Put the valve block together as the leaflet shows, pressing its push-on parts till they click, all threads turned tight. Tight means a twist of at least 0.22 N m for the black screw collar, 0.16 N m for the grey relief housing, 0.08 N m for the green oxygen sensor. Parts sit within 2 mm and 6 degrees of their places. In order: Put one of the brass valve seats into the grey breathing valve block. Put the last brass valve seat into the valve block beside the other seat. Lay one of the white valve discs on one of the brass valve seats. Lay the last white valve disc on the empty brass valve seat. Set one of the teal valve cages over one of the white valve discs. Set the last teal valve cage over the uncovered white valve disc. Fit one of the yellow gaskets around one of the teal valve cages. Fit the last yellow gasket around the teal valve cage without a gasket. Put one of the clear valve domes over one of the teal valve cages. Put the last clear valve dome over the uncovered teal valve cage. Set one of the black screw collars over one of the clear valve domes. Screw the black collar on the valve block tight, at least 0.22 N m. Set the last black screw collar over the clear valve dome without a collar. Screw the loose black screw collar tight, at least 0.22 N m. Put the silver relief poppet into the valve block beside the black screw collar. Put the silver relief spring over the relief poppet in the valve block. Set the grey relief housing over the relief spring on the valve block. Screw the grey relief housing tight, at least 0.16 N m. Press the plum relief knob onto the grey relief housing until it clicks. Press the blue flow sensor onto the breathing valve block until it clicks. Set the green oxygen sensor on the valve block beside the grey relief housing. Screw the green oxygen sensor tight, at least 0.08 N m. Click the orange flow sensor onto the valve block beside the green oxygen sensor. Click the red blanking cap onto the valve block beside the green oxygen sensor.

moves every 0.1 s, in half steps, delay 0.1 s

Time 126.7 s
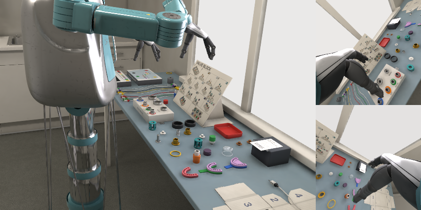C521 R537570569500600500600500505096t515488623i521606624m504606625e505535495 L485595657500600500400500495096t515512623i521394624m504394625e394572669

hold
L502500499
L506500494
L514500488496502497500
L524500482494504497500
L533498472491506496500e533512506
L540496466489506497500e545514507
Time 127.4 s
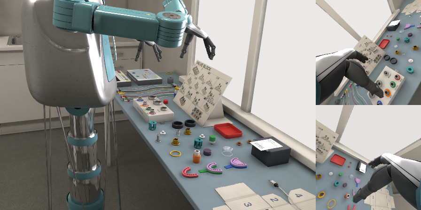C521 R537570569500600500600500505096t515488623i521606624m504606625e505535495 L488595654501600497400501497096t515512623i521394624m504394625e398573670

L548494459489508497500e554514511
L552492455489508497500
L554490449488510495500
L556486448489510497500
L557484447492510498500e575494515
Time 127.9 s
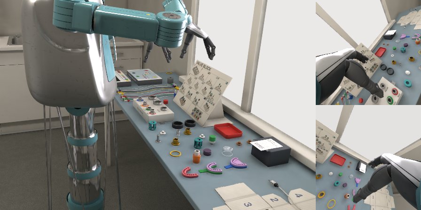C521 R537570569500600500600500505096t515488623i521606624m504606625e505535495 L501593642503599487400504504096t515512623i521394624m504394625e415575674

L557484450495510498500e576486517
L553482456497508499500e574480518
L549482461498506501500e573472519
L547482469501504502500e567466517
L544484480503502501500e562460516
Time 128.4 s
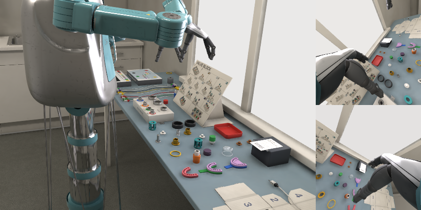C521 R537570569500600500600500505096t515488623i521606624m504606625e505535495 L515589630502599484401504511096t515512623i521394624m504394625e435569678

L540484489507498501500e555454517
L536484498508496502500e548452517
L534484508508494502500e540450514
L531488515508492502500e531450515
L526488522510490501500e524452514
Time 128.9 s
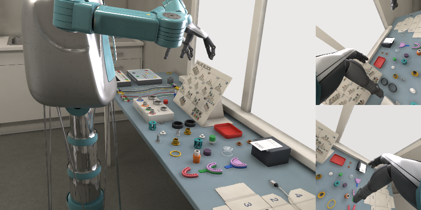C521 R537570569500600500600500505096t515488623i521606624m504606625e505535495 L525585630500600491400501509096t515512623i521394624m504394625e447556682

L524488526509490500500e519456513
L520488528507488501500e513460511
L516490528507488501500e509466509
L514490524504490500500e507474505
L510492522504492500500e505480504
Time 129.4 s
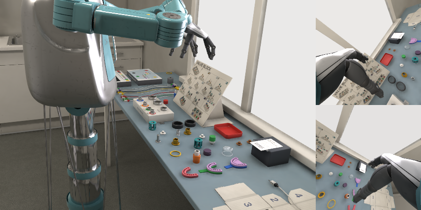C521 R537570569500600500600500505096t515488623i521606624m504606625e505535495 L530582637500600498400500499096t515512623i521394624m504394625e451547684

L507494517e502484503
L503496510502498499500e501490502
Le499492503
L500500500
hold
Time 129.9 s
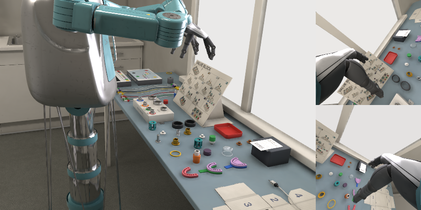C521 R537570569500600500600500505096t515488623i521606624m504606625e505535495 L532581640500600500400500495096t515512623i521394624m504394625e451544685

hold
R500502500 L500502500
R500508500e499520503 L500508500e503516496
R500520500e498542505 L500520500e503530496
R500530500e499556507 L500532500e503542496
R501538502e499564507 L502538499e503548498
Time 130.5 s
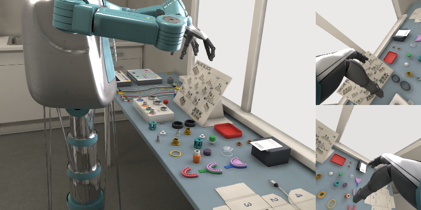C521 R537573569500600500600500505096t515488623i521606624m504606625e505542496 L532584640500600500400500495096t515512623i521394624m504394625e451549685

R500548500e499570507 L500546500e503554498
R500556500e498576505 L500554500e502558499
R502556499e498572505 L500558500e502558499
R500550500e501564506 L500550500e503552498
R500544500e503558505 L500544500e504548500
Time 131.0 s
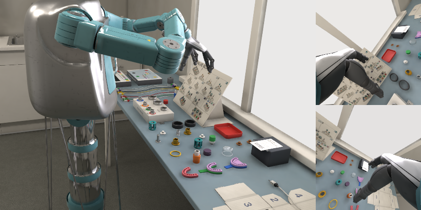C521 R538586569500600500600500505096t515488623i521606624m504606625e505560498 L532598640500600500400500495096t515512623i521394624m504394625e451564684

R500548500e501562506 L500546500e504550500
R500546500e503560505 L500546500501500502500e504548500
R500544500e503558505 L500546500e504548500
R500544500e503558505 L500544500e503548501
R500544500e504556507 L500544500e503546501
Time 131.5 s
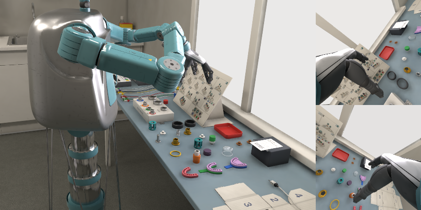C521 R538598569500600500600500505096t515488623i521606624m504606625e505576499 L532609640499600500400499495096t515512623i521394624m504394625e452577685

R500544500e504556507 L501542502e503544501
R500540500e506554506 L500540500e504544503
R500544500e504558507 L500546500e504548503
R500546500e504558507 L500546500e504548503
R500544500e504558507 L500544500e504546503
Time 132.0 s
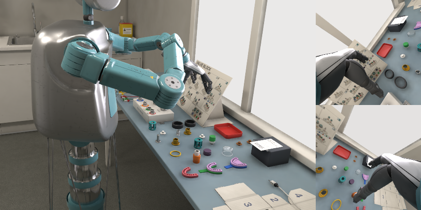C521 R538610569500600500600500505096t515488623i521606624m504606625e506591500 L532621640499600500400499495096t515512623i521394624m504394625e453589685

R501542502e505558509 L500542500e504544503
R500544500e505558509 L500542500e502546503
R500544500e505558509 L500542500e502546503
R500542500e507556508 L500542500e502544503
R500540500e511546503 L500542500e502544503
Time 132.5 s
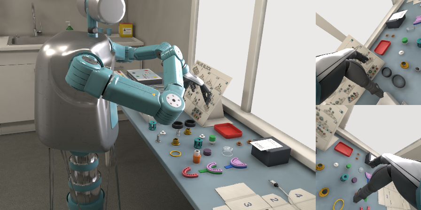C521 R538621569500600500600500505096t515488623i521606624m504606625e508606502 L532632640499600500400500495096t515512623i521394624m504394625e453600686

R500534500e516534500 L500534500e504542503
R500524500e518524499 L500524500e505538504
R497512499e513512499 L500512500e503524501
L499504498499500498500e500510500
hold
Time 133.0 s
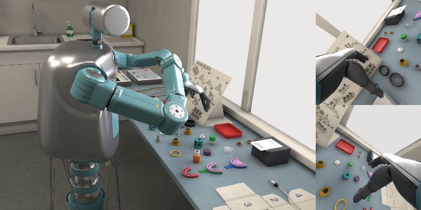C521 R537627569500600500600500505096t515488623i521606624m504606625e511612502 L532638640500600500400500495096t515512623i521394624m504394625e454608686

hold
hold
hold
hold
R507504496500502500500
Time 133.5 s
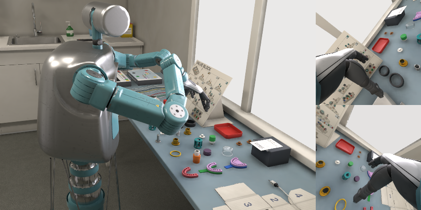C521 R537627569500600500600500505096t515488623i521606624m504606625e511612502 L532638640500600500400500495096t515512623i521394624m504394625e454608686

R527510478501506502500
R554522449500512504500
R583532415500520504500e497504433
R603542381500528504500e492502413
R614546347502534503500e486502398
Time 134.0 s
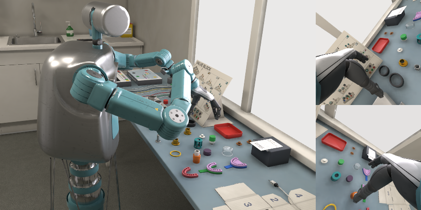C521 R553633552497600500600503491096t515488623i521606624m504606625e510612489 L532638640500600500400500495096t515512623i521394624m504394625e454608686

R613546317501536502500e478502391
R604542293500538500500e468498390
R586532285498536497500e462492395
R563524290497534495500e459490406
R542516314497528495500e460490421
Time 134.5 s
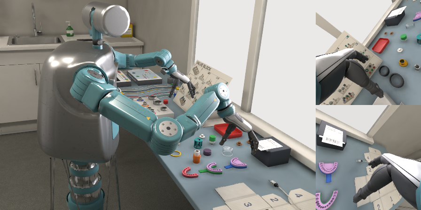C521 R577643500497600501591503460096t515488623i521606624m504606625e502611463 L532638640500600500400500495096t515512623i521394624m504394625e454608686

R526508355497522495500e467490441
R512502406497514495500
R503500457
hold
hold
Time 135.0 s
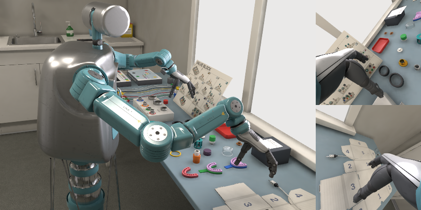C521 R581644478500600500587500450096t515488623i521606624m504606625e497610454 L532639640500600500400500495096t515512623i521394624m504394625e454608686

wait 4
Ri501500500m501500500
Ri502500500m502500500
hold
Ri502500500
hold
hold
hold
B499502501
B496509505
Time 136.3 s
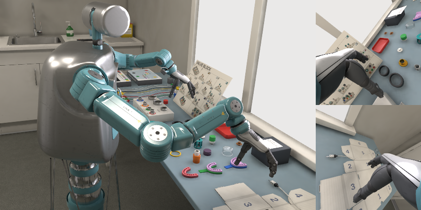C521 R581644478500600500587500450096t515488623i524605624m506606625e497610454 L532639640500600500400500495096t515512623i521394624m504394625e454608687

L499500503 B491521511
B485534517
B479544523
B476551526
B475554528
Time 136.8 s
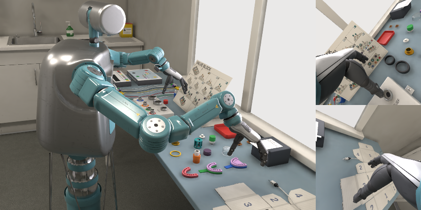C521 R577644504500600500589500455096t515488623i524605624m506606625e494610478 L518639662500600500401500489096t515512623i521394624m504394625e435608707

B476552527
B478547525
B482538520
B487527514
B493514508
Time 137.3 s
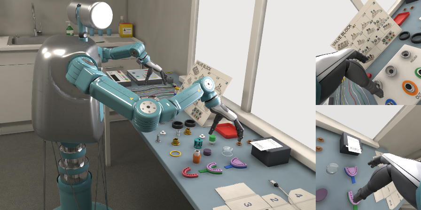C521 R567644543500600500593500464096t515488623i524605624m506606625e488610507 L494639696501600500402501480096t515512623i521394624m504394625e409608731

B498507504
B498512506
B494526512
B489540519
B486550525
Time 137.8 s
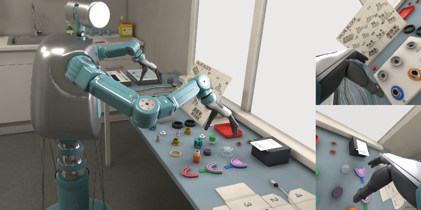C521 R564644557500600500594500467096t515488623i524605624m506606625e486610521 L486638707500600500403500477096t515512623i521394624m504394625e399608741

B484556527
B484558527
R500500500 B484555526
B486548524
B489538519
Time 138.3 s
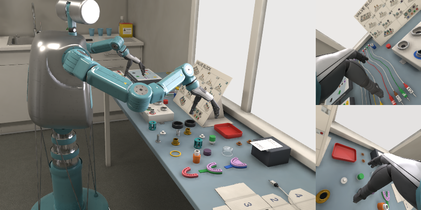C521 R552644602500600500597500476096t515488623i524605624m506606625e478610558 L459639743500600500405500467096t515512623i521394624m504394625e369608768

B493525513
B497511506
hold
hold
hold
